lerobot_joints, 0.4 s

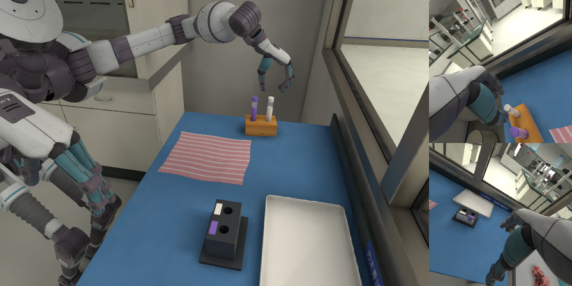R joints 144 75 -70 129 86 -94 53, 582 -313 1107, 0 0 -100, 100 0 0, 119, tips 21 -14 152, 34 130 154, 9 130 155. L joints 140 67 -87 104 67 -84 57, 790 421 1012, -1 1 -100, -93 -36 0, 44, tips 21 -26 153, 34 -90 155, 9 -90 154. Torso joints 268. Base. Camera 913 -521 1411, -29 77 -57, 94 35 0
{"right_j1.pos": 143.8, "right_j2.pos": 75.1, "right_j3.pos": -70.2, "right_j4.pos": 129.2, "right_j5.pos": 86.4, "right_j6.pos": -93.5, "right_j7.pos": 53.1, "right_grip.pos": 100, "right_thumb_x.pos": 21.3, "right_thumb_y.pos": -13.7, "right_thumb_z.pos": 151.9, "right_index_x.pos": 34.0, "right_index_y.pos": 130.2, "right_index_z.pos": 153.5, "right_middle_x.pos": 8.9, "right_middle_y.pos": 130.2, "right_middle_z.pos": 154.5, "left_j1.pos": 140.0, "left_j2.pos": 66.5, "left_j3.pos": -87.0, "left_j4.pos": 103.9, "left_j5.pos": 67.3, "left_j6.pos": -84.1, "left_j7.pos": 57.0, "left_grip.pos": 37, "left_thumb_x.pos": 21.4, "left_thumb_y.pos": -25.8, "left_thumb_z.pos": 153.4, "left_index_x.pos": 33.6, "left_index_y.pos": -90.0, "left_index_z.pos": 154.7, "left_middle_x.pos": 8.8, "left_middle_y.pos": -89.7, "left_middle_z.pos": 154.4, "t1.pos": 267.9, "forward.pos": 0.0, "left.pos": 0.0, "turn_left.pos": 0.0}

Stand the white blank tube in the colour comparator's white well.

{"right_j1.pos": 143.8, "right_j2.pos": 75.1, "right_j3.pos": -70.2, "right_j4.pos": 129.1, "right_j5.pos": 86.4, "right_j6.pos": -93.6, "right_j7.pos": 53.1, "right_grip.pos": 100, "right_thumb_x.pos": 21.2, "right_thumb_y.pos": -13.5, "right_thumb_z.pos": 151.9, "right_index_x.pos": 34.1, "right_index_y.pos": 130.2, "right_index_z.pos": 153.7, "right_middle_x.pos": 8.3, "right_middle_y.pos": 130.2, "right_middle_z.pos": 154.5, "left_j1.pos": 137.9, "left_j2.pos": 69.0, "left_j3.pos": -84.2, "left_j4.pos": 101.9, "left_j5.pos": 75.7, "left_j6.pos": -75.2, "left_j7.pos": 36.5, "left_grip.pos": 37, "left_thumb_x.pos": 21.5, "left_thumb_y.pos": -25.5, "left_thumb_z.pos": 153.5, "left_index_x.pos": 33.7, "left_index_y.pos": -90.1, "left_index_z.pos": 154.3, "left_middle_x.pos": 8.8, "left_middle_y.pos": -89.9, "left_middle_z.pos": 154.4, "t1.pos": 267.9, "forward.pos": 0.0, "left.pos": 0.0, "turn_left.pos": 0.0}
